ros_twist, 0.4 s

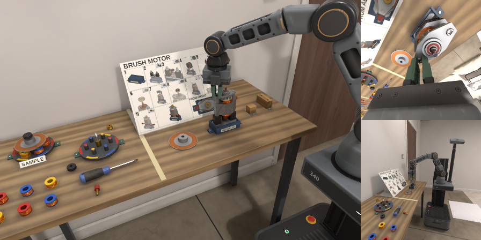R 346 -401 174, -1 1 -100, -79 62 1, 10. Base. Camera 777 345 634, -29 -78 -56, -92 39 -6

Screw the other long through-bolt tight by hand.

twist: {linear: {x: 0.003, y: -0.004, z: 0.001}, angular: {x: 0.00, y: 0.00, z: -0.31}}
gripper: {position: 0.000}
cmd_vel: {linear: {x: 0.000, y: 0.000}, angular: {z: 0.000}}
